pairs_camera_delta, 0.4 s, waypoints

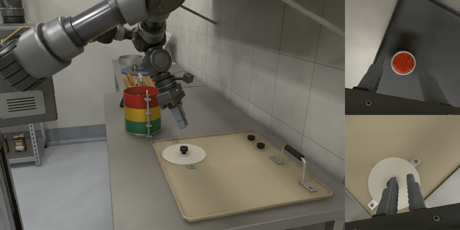R 33 27 937, 39 90 20, -32 33 -89, 16. L -81 -165 1687, 17 91 38, 24 33 -91, 54. Base. Camera 484, 0 -94 -35

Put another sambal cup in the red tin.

R: position x=+0 y=+0 z=+0 | L: position x=+2 y=+23 z=+8 rotation rx=+0.2 ry=-0.1 rz=+0.4 | base forward=+0 left=+0 turn_left=+0.0
